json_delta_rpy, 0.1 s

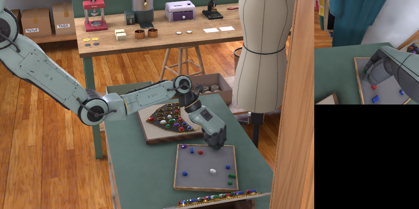R 756 -35 33, 12 4 -99, 42 -91 1, 3, tips 20 40 148, 21 71 149, 8 53 84, -13 49 75. Camera 53 -1232 993, 32 81 -49, 92 -39 -3

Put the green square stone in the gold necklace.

{"arm": {"grip": 0.00}}
